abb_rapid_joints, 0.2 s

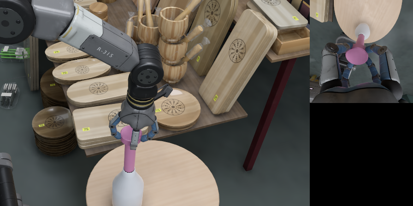R joints 12 46 80 4 57 99, 459 -79 354, -4 7 -100, -40 -92 -5, 42, tips 0 -35 122, 21 0 121, 0 21 122, -35 0 122. Torso joints 127. Camera 212 -669 1081, 32 65 -69, 92 -37 8
MoveAbsJ [12.1,46.1,80.1,4.2,56.9,98.9], vmax, fine, tool0;
g_MoveTo 42.2;
Set_thumb [0.0,-35.0,122.0];
Set_index [20.9,0.0,121.0];
Set_middle [0.0,20.6,121.5];
Set_ring [-34.6,0.0,121.8];
Set_torso [126.7];

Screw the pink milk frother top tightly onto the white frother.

MoveAbsJ [12.3,47.2,81.8,4.5,54.0,109.9], vmax, fine, tool0;
g_MoveTo 27.2;
Set_thumb [0.0,-0.6,105.0];
Set_index [-17.6,0.0,90.6];
Set_middle [0.0,-20.0,88.2];
Set_ring [11.5,0.0,94.2];
